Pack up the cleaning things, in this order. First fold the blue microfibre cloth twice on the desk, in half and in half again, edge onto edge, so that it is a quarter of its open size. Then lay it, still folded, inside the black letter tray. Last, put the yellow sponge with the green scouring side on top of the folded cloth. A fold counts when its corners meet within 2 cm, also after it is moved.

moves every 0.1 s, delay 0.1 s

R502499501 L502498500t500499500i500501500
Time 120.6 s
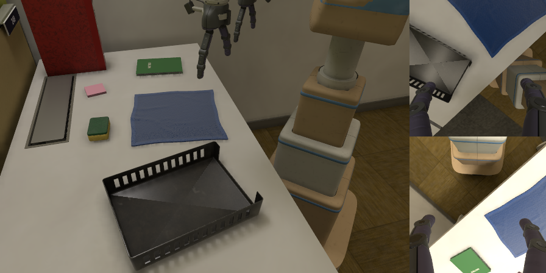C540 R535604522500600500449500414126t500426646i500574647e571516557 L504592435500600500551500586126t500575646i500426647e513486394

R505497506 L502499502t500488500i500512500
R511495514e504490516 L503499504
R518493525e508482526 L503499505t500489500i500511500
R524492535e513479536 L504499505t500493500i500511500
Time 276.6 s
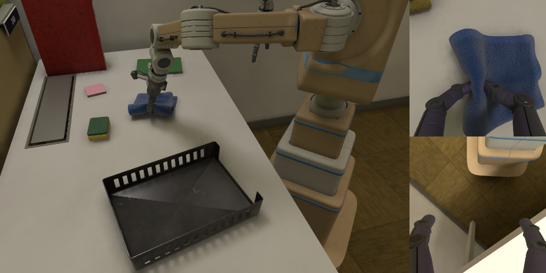C540 R559640556500600500449500414126t500426646i500574647e590558596 L450658483473594521514483597006t500513644i500490643e496568429

hold
hold
hold
hold
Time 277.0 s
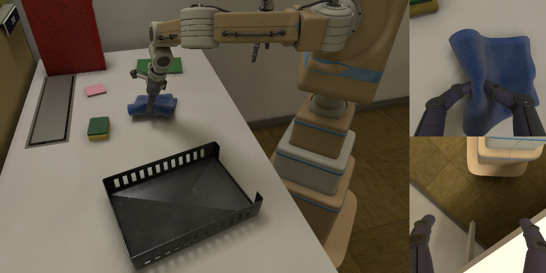C540 R559640556500600500449500414126t500426646i500574647e590558596 L450657481474594520514483597006t500513644i500490643e496567426

L501497501
hold
hold
hold
L503498488499498499500
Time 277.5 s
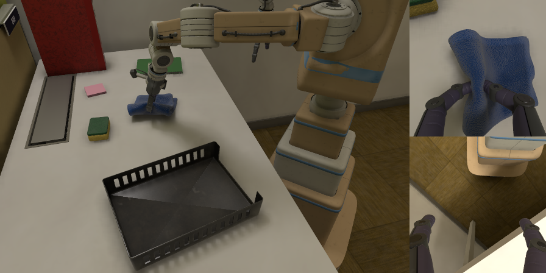C540 R559640556500600500449500414126t500426646i500574647e590558596 L450657481474594520514483597006t500513644i500490643e496566426

L506497475499496498500
L507497463498494497500
L508497456498493496500
L508496454498492496500
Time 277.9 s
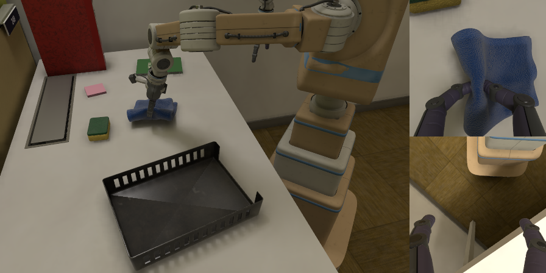C540 R559640556500600500449500414126t500426646i500574647e590558596 L451657470475595517508485598006t500513644i500490643e496565419

L509496453498493496500
L509497452498493496500e507493471
L508496454498493496500i500530482e508494474
L508494455498492496500
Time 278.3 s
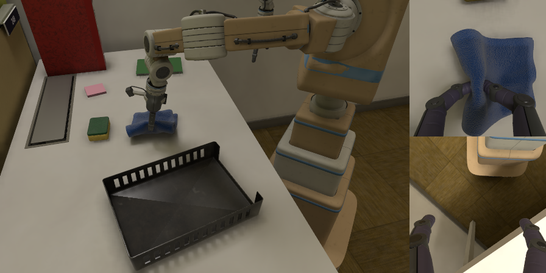C540 R559640556500600500449500414126t500426646i500574647e590558596 L454656450479597512497487599005t500512644i500490644e499563405

L509492454497492496500
L509487455496490496500
L509482457495488496500
L509478459494488495500
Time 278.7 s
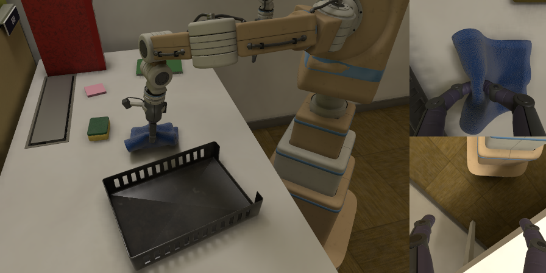C540 R559640556500600500449500414126t500426646i500574647e590558596 L457653432483598506484491598005t500512644i500490644e503561393

L510477460494489495500t500478489
L511480459493490494500
L513484458491493493500
L515490458490496493500
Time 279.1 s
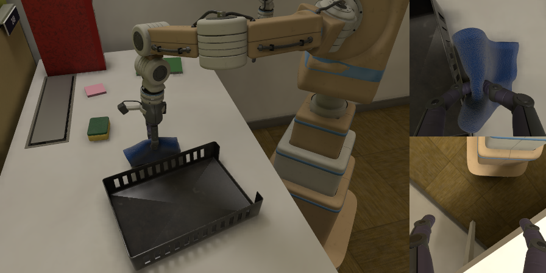C540 R559640556500600500449500414126t500426646i500574647e590558596 L461645414491599496469501595005t500512644i500490644e507558387

L516496460490498493500i500531481
L515501461490499494500
L514504464491499495500
L514508466492499496500i500532481
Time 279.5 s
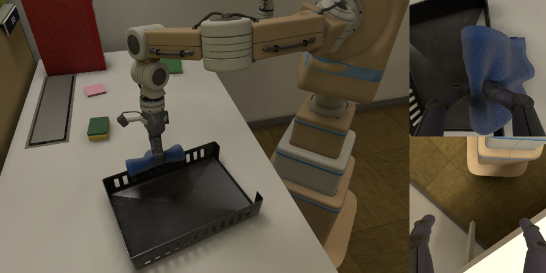C540 R559640556500600500449500414126t500426646i500574647e590558596 L466644397499598482467516593005t500511644i500489644e509558384

L513511467493499497500
L513513468495500498500
L513514468497500499500t500479489i500533480
L513516468
